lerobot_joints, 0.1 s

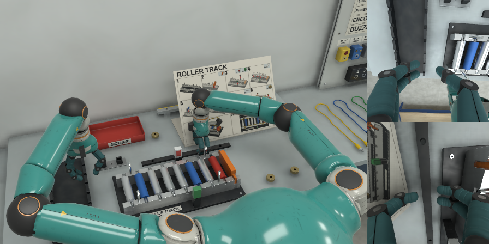R joints 111 32 -75 63 91 -89 -124, 597 -20 25, 0 0 -100, -100 1 0, 31, tips 0 -25 130, 12 24 131, -12 24 131. L joints 102 100 -61 103 -73 101 -59, 447 403 173, 0 0 -100, 0 -100 0, 31, tips 0 25 145, 12 -24 147, -12 -24 147. Torso joints 406. Base. Camera -404 377 1003, 75 -25 -62, -31 -95 0
{"right_j1.pos": 111.1, "right_j2.pos": 31.6, "right_j3.pos": -75.3, "right_j4.pos": 63.0, "right_j5.pos": 91.3, "right_j6.pos": -88.9, "right_j7.pos": -124.3, "right_grip.pos": 25, "right_thumb_x.pos": 0.0, "right_thumb_y.pos": -24.8, "right_thumb_z.pos": 129.6, "right_index_x.pos": 11.5, "right_index_y.pos": 23.7, "right_index_z.pos": 130.6, "right_middle_x.pos": -11.5, "right_middle_y.pos": 23.5, "right_middle_z.pos": 130.6, "left_j1.pos": 102.1, "left_j2.pos": 100.0, "left_j3.pos": -60.8, "left_j4.pos": 103.4, "left_j5.pos": -72.6, "left_j6.pos": 100.6, "left_j7.pos": -58.8, "left_grip.pos": 25, "left_thumb_x.pos": 0.0, "left_thumb_y.pos": 24.7, "left_thumb_z.pos": 145.4, "left_index_x.pos": 11.5, "left_index_y.pos": -23.9, "left_index_z.pos": 146.7, "left_middle_x.pos": -11.5, "left_middle_y.pos": -23.8, "left_middle_z.pos": 146.6, "t1.pos": 406.2, "forward.pos": 0.0, "left.pos": 0.0, "turn_left.pos": 0.0}

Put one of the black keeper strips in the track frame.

{"right_j1.pos": 111.2, "right_j2.pos": 30.8, "right_j3.pos": -75.3, "right_j4.pos": 62.2, "right_j5.pos": 91.2, "right_j6.pos": -88.8, "right_j7.pos": -124.4, "right_grip.pos": 25, "right_thumb_x.pos": 0.0, "right_thumb_y.pos": -25.0, "right_thumb_z.pos": 129.8, "right_index_x.pos": 11.5, "right_index_y.pos": 24.0, "right_index_z.pos": 131.0, "right_middle_x.pos": -11.5, "right_middle_y.pos": 23.3, "right_middle_z.pos": 130.3, "left_j1.pos": 102.1, "left_j2.pos": 99.9, "left_j3.pos": -60.8, "left_j4.pos": 103.4, "left_j5.pos": -72.6, "left_j6.pos": 100.6, "left_j7.pos": -58.8, "left_grip.pos": 25, "left_thumb_x.pos": 0.0, "left_thumb_y.pos": 24.2, "left_thumb_z.pos": 145.4, "left_index_x.pos": 11.5, "left_index_y.pos": -23.8, "left_index_z.pos": 146.7, "left_middle_x.pos": -11.5, "left_middle_y.pos": -23.4, "left_middle_z.pos": 146.5, "t1.pos": 406.2, "forward.pos": 0.0, "left.pos": -0.1, "turn_left.pos": 0.0}
